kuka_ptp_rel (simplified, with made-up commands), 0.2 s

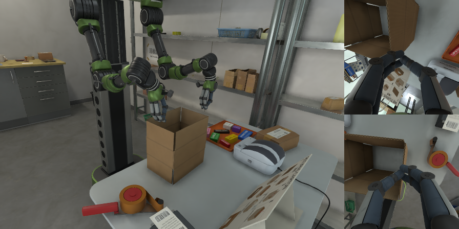R joints 6 25 88 51 -111 86, 626 -174 327, 18 15 -97, 24 -96 -10, 0, tips 0 -4 145, 12 4 147, -12 6 146. L joints -6 25 89 -18 -109 -87, 629 139 308, 13 -40 -91, 1 91 -41, 0, tips 0 5 145, 12 -3 146, -12 -3 146. Torso joints 719. Base. Camera 1181 -697 666, -64 67 -39, 71 70 4

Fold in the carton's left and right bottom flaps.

R: PTP_REL {A1 -0.99, A2 -1.53, A3 1.80, A4 2.97, A5 1.29, A6 9.01}
L: PTP_REL {A1 -0.01, A2 0.02, A3 -0.06, A4 0.00, A5 0.02, A6 0.01}
